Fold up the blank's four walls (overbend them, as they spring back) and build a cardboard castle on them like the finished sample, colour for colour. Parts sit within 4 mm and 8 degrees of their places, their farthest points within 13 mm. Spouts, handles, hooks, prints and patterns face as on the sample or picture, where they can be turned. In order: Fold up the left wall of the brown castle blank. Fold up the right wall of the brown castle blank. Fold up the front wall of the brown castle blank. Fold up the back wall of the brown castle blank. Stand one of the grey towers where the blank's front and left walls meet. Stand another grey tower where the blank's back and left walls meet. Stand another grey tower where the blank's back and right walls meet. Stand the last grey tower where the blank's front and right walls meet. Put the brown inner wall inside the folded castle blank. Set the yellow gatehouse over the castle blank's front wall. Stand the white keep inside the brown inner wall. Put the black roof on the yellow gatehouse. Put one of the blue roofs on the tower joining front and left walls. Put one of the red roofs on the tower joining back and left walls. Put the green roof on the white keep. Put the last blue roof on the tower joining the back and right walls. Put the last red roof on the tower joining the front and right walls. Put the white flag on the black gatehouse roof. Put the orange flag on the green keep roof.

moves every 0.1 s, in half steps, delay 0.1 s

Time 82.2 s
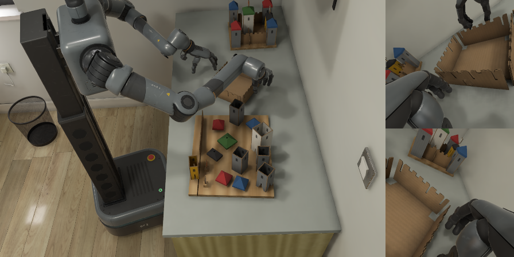C551 R550796542499600499553501585047t517515624i526579625m506578624r485578621e471737465 L488798583500600500403500478088t516505624i528401625m506401625r483401621e395744637

Rt500477499i502522499m500523501r502466469
Rt501479497i502519497m500523499r502471456
Rr501485463
hold
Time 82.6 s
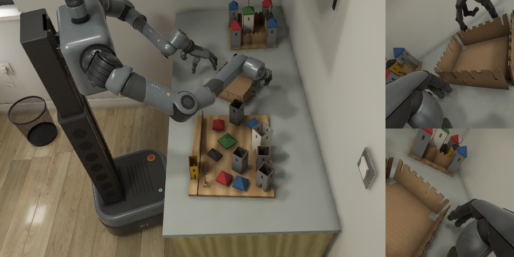C551 R550796542499600499553501585096t517491623i529604624m506603625r487542582e471737465 L488798583500600500403500478088t516505624i528401625m506401625r483401621e395744637

hold
Rr500500495
hold
hold
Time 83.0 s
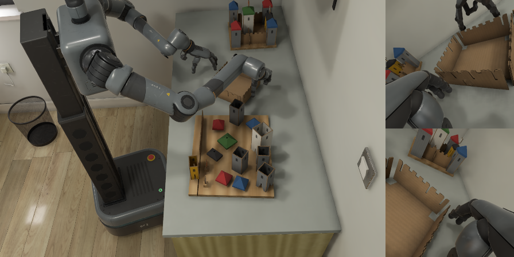C551 R550796542499600499553501585096t517487622i529606623m506607625r487540568e471737465 L488798583500600500403500478088t516505624i528401625m506401625r483401621e395744637

hold
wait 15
R500490500 L498496504500502500500t500494500i500505500m500505500r500505500
R500476497 L497492507500504500500t500489500i499511500m500511500r501510500
R500456493 L496490508500506500500t500488500i499511500m500511500r501511500
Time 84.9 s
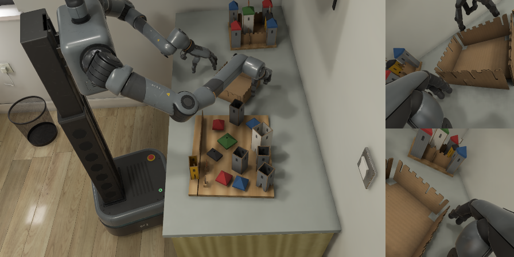C551 R550794542499600499553501585096t517487622i529606623m506607625r487540567e471737465 L488798583500600500402500479081t517502624i528405625m506404625r483404621e395744637

R498438487t500510502i499493501m500497500 L494490509500508500500t500489500i499511500m500512500r501511500
R498426472t500515502i499488501m500491500e507470461 L492486513500510500500t500489500i499511500m500512500r501511500
R496422456500502500500t500517502i499485501m500488500 L490480517500512500500i500504500m500502500r501506500
R496428435500504500500t500507500i499488500m500488500 L489474520500514500500t500501500m500501500r500501500
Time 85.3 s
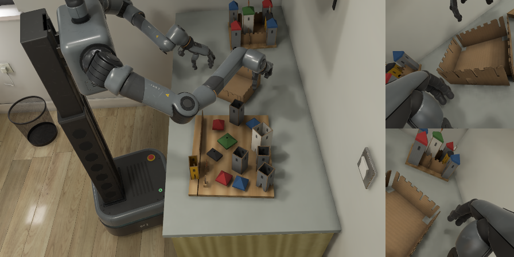C551 R550781538500600499554501584083t517498624i528596625m506601625r487540567e472733460 L487795586500600500401500485052t517487624i527419625m506419625r484418621e393741640

R495444416t500505500i500495500m500489500 L489474522500516500500t500498500i500502500m500503500r500503500
R496462403501504502500i500497500m500495500 L487474524500516500500t501490499i499508499m500505499
R495476396t499503500i500499500m500500501 L487474524500516500500t500499500i500502500m500502500r500502500
R494486394498504501500t500506500i500497500m500499500 L487474524500518500500t500493499i500504499m500503499r500501500
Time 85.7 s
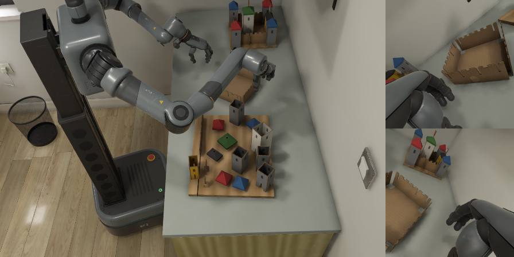C551 R549770520500600500556500583066t517505624i527588625m506589625r487540567e468728445 L484789591500600500400500496042t517482623i526424624m506422624r485421621e389734645

R494490394498504501500t500501500i500499500m500497500 L487472524500518500500t500503500i500498500m500500501
R493490393500504500500t500504500i500498500 L488470525500518500500m500500501
R495490391500504500500t500498500i500501500 L488472525500518500500m500499500
R494490394498504501500 L487474524500516500500
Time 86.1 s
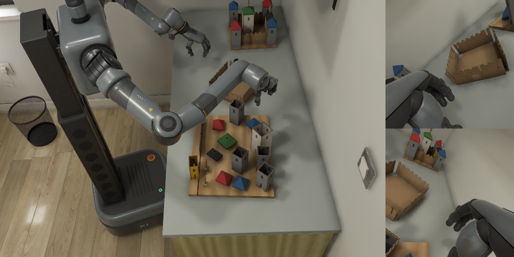C551 R547767494500600500559500581061t517509624i527586625m506587625r487540567e458724428 L482783596500600500401500512045t517483623i526422624m506422625r485422621e383722651

R494492394498504501500 L487474524500516500500
R494492394500504500500e462470456 L487472524500518500500
R494490394501504502500e465466461 L486472525500518500500
R494490394501504502500 L487472526501516502500
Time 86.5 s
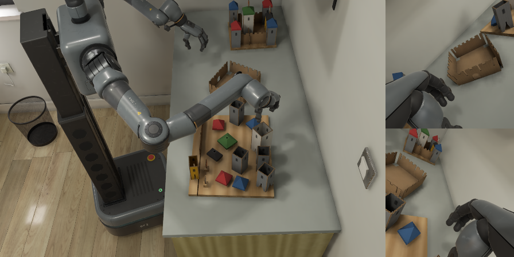C551 R545765471500600500561500579063t517507624i527587625m506587625r487540567e450717418 L479777601501600500403501524045t517484623i526422624m506422624r485422621e379712654

R494490394498504501500 L488472525501516502500
R494492394498504501500 L487474524500518500500
R494490394500506500500 L487474524500518500500
R493490393 L487474524498516501500
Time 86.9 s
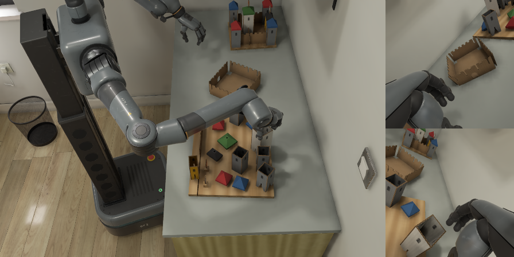C551 R544763449500600500564500577063t517507624i527587625m506587625r487540567e443713413 L476771607500600500407500537045t517484623i526422624m506422624r485422621e375702655

R493492393498504501500 L489474522498516501500
R496500400498504501500 L490476521500516500500
R496508410498504501500 L490478521500514500500
R497526436 L491482516500510500500
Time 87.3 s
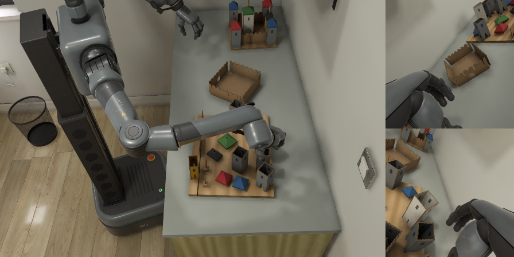C551 R542763427500600500566500575063t517507624i527587625m506587625r487540567e440711411 L474766611500600500412501547045t517484623i526422624m506422624r485422621e372694654

R498538462500502500500 L495488511501506502500
R499538484 L496492508501506502500
R501528494 L497492507500506500500
R500514500
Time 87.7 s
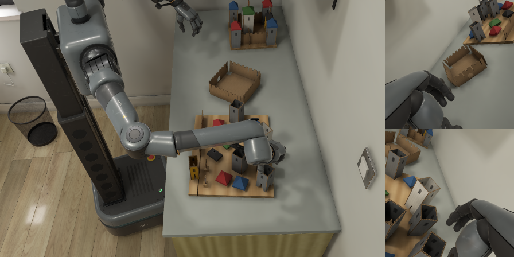C551 R542770422499600500566500575063t517507624i527587625m506587625r487540567e441715412 L473764613500600500414500552045t517484623i526422624m506422624r485422621e371691654

L500498503
hold
L498500501
hold
R500508500e504494499
